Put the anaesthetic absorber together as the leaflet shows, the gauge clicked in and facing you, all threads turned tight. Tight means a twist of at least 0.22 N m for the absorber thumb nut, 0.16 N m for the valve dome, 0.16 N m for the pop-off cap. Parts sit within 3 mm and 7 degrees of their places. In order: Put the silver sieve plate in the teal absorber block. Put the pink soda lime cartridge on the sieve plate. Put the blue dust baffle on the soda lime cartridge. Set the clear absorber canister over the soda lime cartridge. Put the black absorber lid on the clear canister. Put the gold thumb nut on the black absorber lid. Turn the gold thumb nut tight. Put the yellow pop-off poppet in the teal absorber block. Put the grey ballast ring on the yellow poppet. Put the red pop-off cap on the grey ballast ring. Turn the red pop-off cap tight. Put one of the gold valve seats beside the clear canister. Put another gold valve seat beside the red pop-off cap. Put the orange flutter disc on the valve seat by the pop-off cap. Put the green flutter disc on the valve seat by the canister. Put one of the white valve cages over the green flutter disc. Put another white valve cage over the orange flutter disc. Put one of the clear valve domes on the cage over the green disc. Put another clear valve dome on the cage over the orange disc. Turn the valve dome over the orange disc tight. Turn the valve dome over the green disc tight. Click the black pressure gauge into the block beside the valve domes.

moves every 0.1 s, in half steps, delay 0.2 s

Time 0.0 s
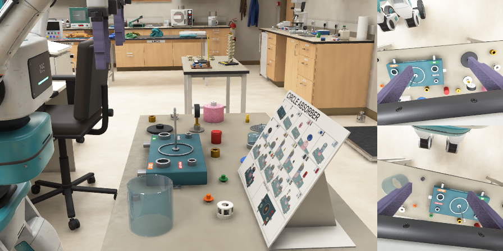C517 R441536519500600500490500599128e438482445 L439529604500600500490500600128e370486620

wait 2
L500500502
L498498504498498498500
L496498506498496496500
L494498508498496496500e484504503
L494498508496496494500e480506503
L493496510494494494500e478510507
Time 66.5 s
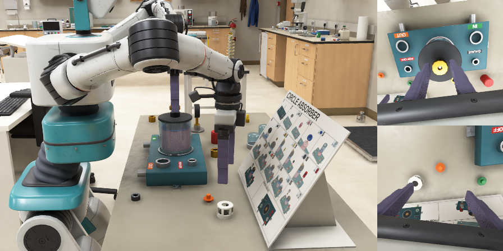C517 R522604491499600500522500598121e483515431 L487579562500600500471500596045e467498633

L500500498500386500500
L500500500500392500480e479466483
L500498500500426500500
L500498500500466500500
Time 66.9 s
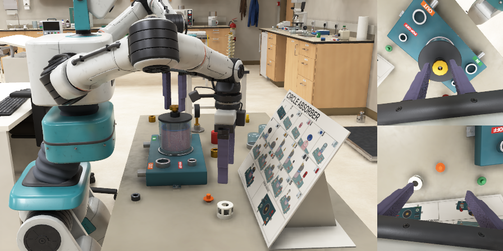C517 R523604491499600500522500598121e483515431 L487579562500600500413500549045e464492630

L502500500500488500500
hold
hold
hold
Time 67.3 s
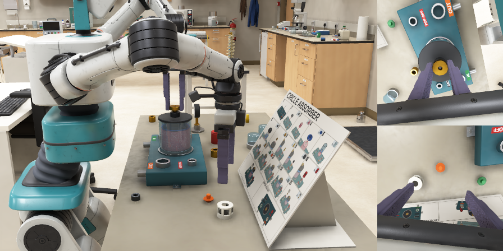C517 R522604491499600500522500598121e483515431 L487579562500600500401500515034e462488628

hold
L500502500500550500500
L500502500500600500500e519532519
L500502502500616500500
L502502502500618500500e521536517
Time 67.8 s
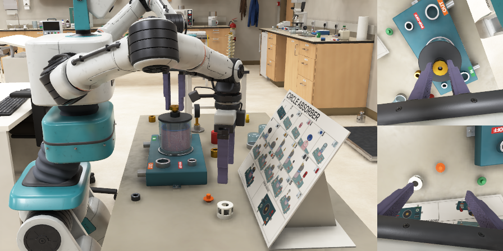C517 R522604491499600500522500598121e483515431 L487579562500600500408500540033e463490629

L502502502500618500500
L502502500500616500500
L502502500500616500500e515532511
L502502500500616500500
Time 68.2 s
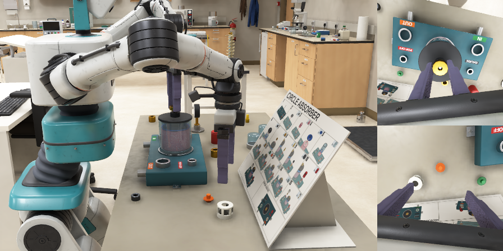C517 R522604491500600500522500598121e483515431 L487579562500600500473500596033e467497633

L502502500500616500500
L502502500500616500500e514530507
L502502500500618500500
L502502498500618500500e514530505
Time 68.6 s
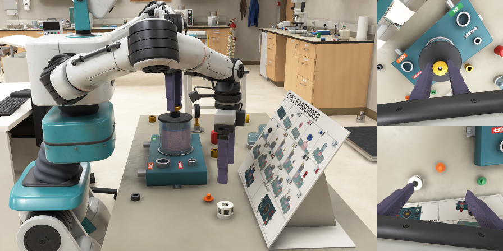C517 R522604491499600500522500598121e483515431 L487579562500600500558500582033e471505635

L502502498500616500500
L502502498500616500500e512526501
L500502498500616500500
L500502498500616500500
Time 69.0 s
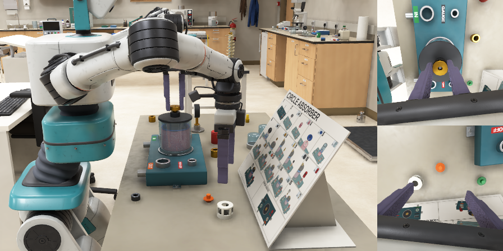C517 R523604491500600500522500598121e483515431 L487579562500600500600500506033e474511636

L500502498500618500500e508522498
L500502498500618500500
L500502498500616500500
L498502500500616500500
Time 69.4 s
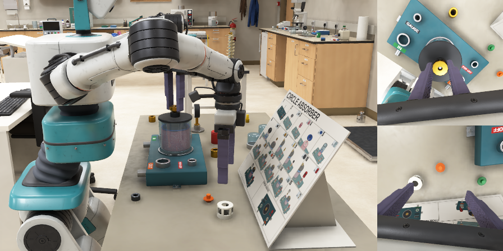C517 R522604491499600500522500598121e483515431 L487579562500600500567500426033e476517636

L498502500500616500500e506518496
L498502500500618500500
L498502500500618500500
L498502500500616500500
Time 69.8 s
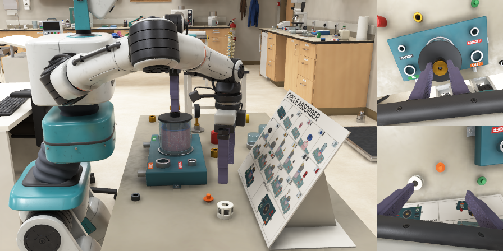C517 R523604491499600500522500598121e483515431 L488579562500600500485500401033e478522636

L498502500500616500500e506520494
L498502502500608500513
L500502502500570500500
L500502502500520500500
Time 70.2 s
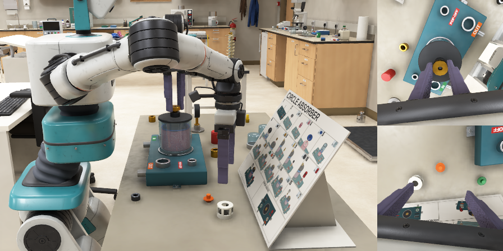C517 R523604491499600500522500598121e483515431 L487579562500600500414500449033e479527635

L500502502500458500500e496486502
L500502502500408500500
L500500500500388500500
L500498500500384500500
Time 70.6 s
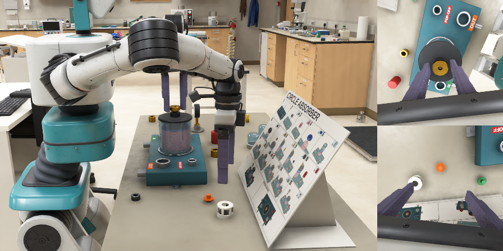C517 R523604491499600500522500598121e483515431 L487579562500600500416500446046e479528635

L500500500500384500500e492472504
L500500500500384500500
L500500500500384500500
L500500500500384500500
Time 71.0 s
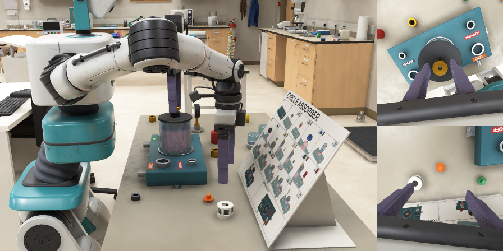C517 R523604491499600500522500598121e483515431 L487579562500600500488500401046e478523636

L500500500500384500500e492474502
L500500500500384500500
L500498500500386500500
L500500500500386500500e490474499
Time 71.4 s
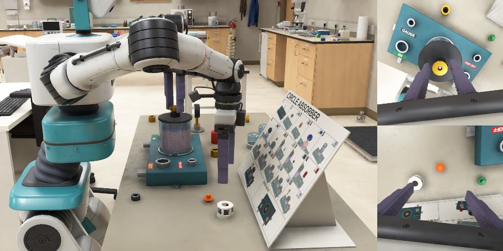C517 R523604491499600500522500598121e483515431 L487579562500600500570500429046e476518636

L500500500500384502500
L500500500500384502500e488470497
L500500500500384500500
L500498500500384500500
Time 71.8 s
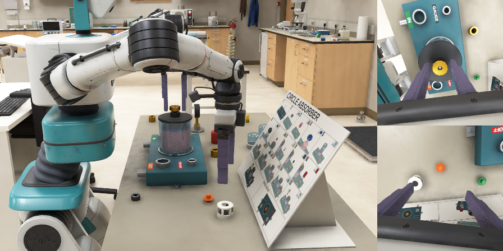C517 R522604491499600500522500598121e483515431 L487579562500600500600500509046e474513636

L500500500500384500500e488472495
L500500500500386500500
L500500500500386500500e486468493
L498500500500384500500
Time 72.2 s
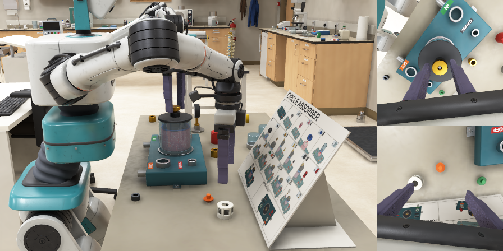C517 R523604491499600500522500598121e483515431 L487579562500600500556500583046e472507635

L500500500500384500500
L500500500500384500500e482468491
L500500500500384500500
L500498500500386500500e479464487
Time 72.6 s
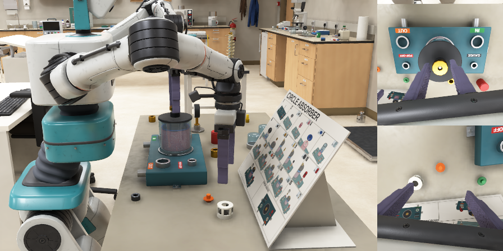C517 R523604491499600500522500598121e483515431 L487579562500600500471500596046e469500634

L500498500498386500500
L500500500498392500479
L500500500500426500500e485476487
L500500500500466500500
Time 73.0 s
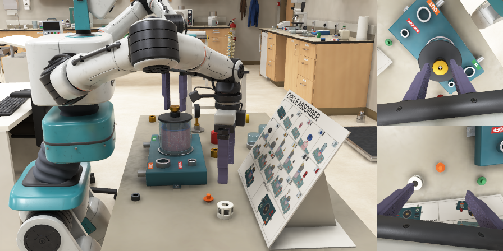C517 R523604491499600500522500598121e483515431 L487579562500600500408500539046e464492631

L500500500500488500500
hold
hold
hold
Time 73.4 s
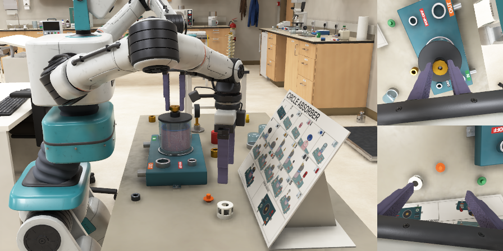C517 R523604491499600500522500598121e483515431 L487579562500600500401500514035e462489629

hold
L500500500500550500500
L500500500500600500500e519530515
L500500500500616500500
L500500500500616500500
L500500500500616500500e519534513
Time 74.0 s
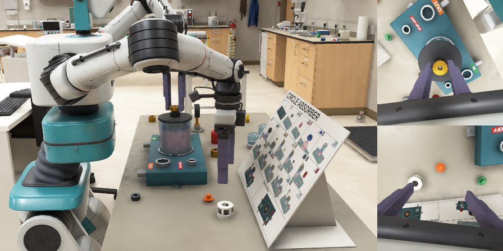C517 R523604491499600500522500598121e483515431 L487579562500600500413500550035e464492631

L500500500500616500500
L500500500500616500500e516530509
L500500500500616500500
L500500500500616500500
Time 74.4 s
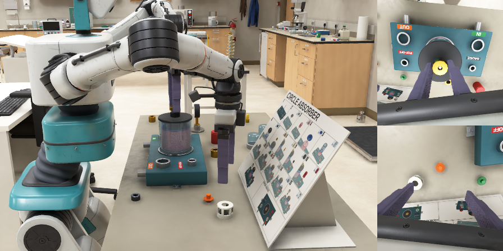C517 R523604491499600500522500598121e483515431 L487579562500600500484500599035e469500634

L500500500500616500500e512528505
L500500500500616500500
L500500500500616500500
L500500500500616500500e512526501
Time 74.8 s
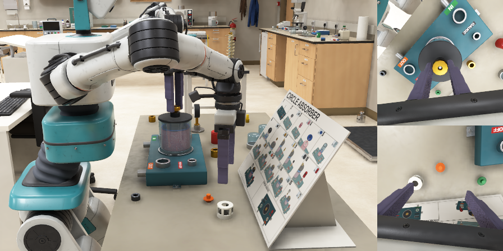C517 R523604491499600500522500598121e483515431 L487579562500600500567500575035e472507635

L500500500500616500500
L500500500500616500500e510524501
L500500500500618500500
L500500500500618500500e508524498
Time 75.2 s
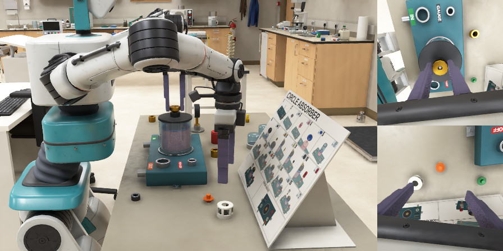C517 R523604491500600500522500598121e483515431 L487579562500600500600500495035e475514636

L500500500500616500500
L500500500500616500500
L500500500500616500500e508522498
L500500500500616500500
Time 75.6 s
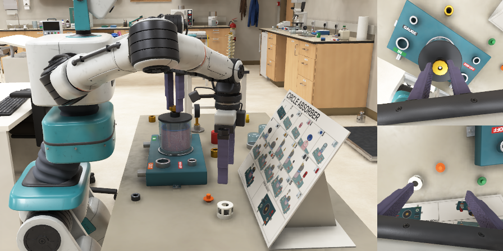C517 R523604491499600500522500598121e483515431 L487579562500600500559500419035e476519636

L500500500500616500500e506520498
L500502500500616500500
L500502500500616500500e504516500
L500502500500616500500
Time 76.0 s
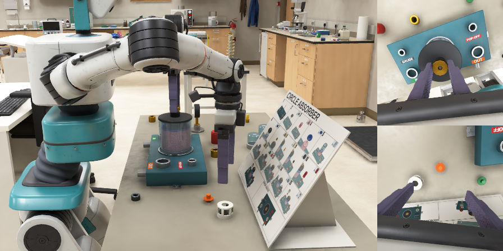C517 R523604491499600500522500598121e483515431 L487579562500600500474500403035e478524635

L500502500500610500511
L500500500500570500500
L500500500500520500500
L500500500500462500500
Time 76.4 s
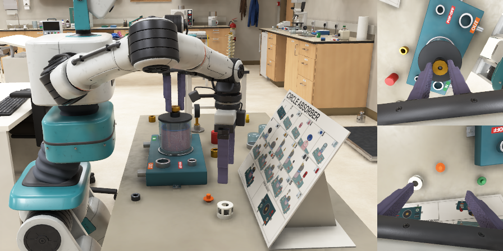C517 R523604491499600500522500598121e483515431 L487579562500600500410500457035e479529635

L500500500500414500500e494480508
L500500500500392500500
L500500500500390500500
L500500500500390500500
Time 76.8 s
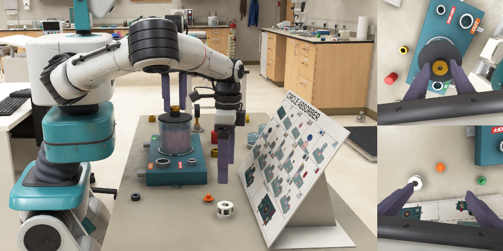C517 R523604491499600500522500598121e483515431 L487579562500600500421500439046e479527635

L500500500500390500500e494480504
L500500500500390500500
L500500500500390500500e492476504
L500500500500390500500
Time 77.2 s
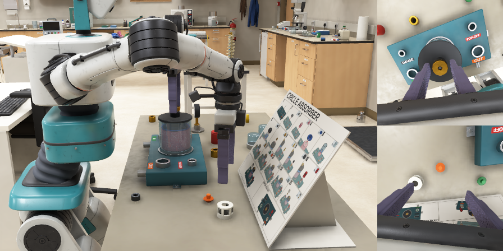C517 R523604491499600500522500598121e483515431 L487579562500600500494500400046e478523636

L500500500500390500500
L500500500500390500500e492476500
L500500500500390500500
L500498500500390500500e490474499
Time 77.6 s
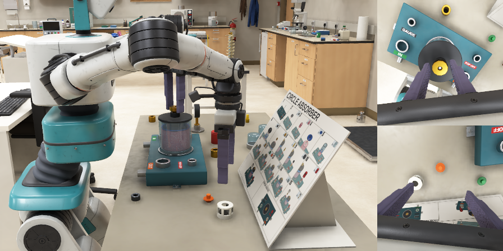C517 R523604491499600500522500598121e483515431 L487580562500600500570500429046e476519636

L500500500500390500500
L500500500500390500500e490474497
L500500500500392500500
L500500500500392500500e488472497
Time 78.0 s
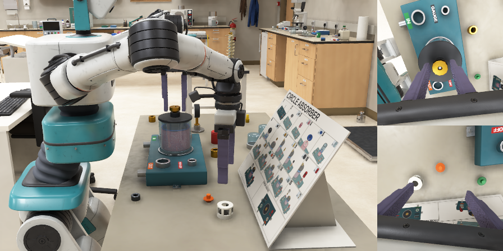C517 R523604491499600500522500598121e483515431 L487579562500600500600500506046e474513636

L500500500500396502479
L500498500500430502500
L500500500500468500500
L500500500500488500500
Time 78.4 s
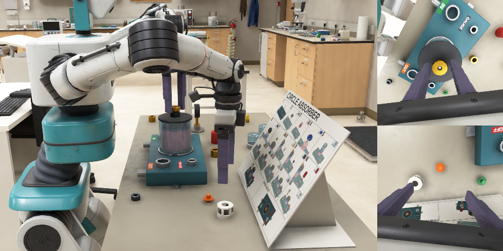C517 R523604491499600500522500598121e483515431 L487580562500600500564500577046e472507635

L500500500
hold
hold
hold
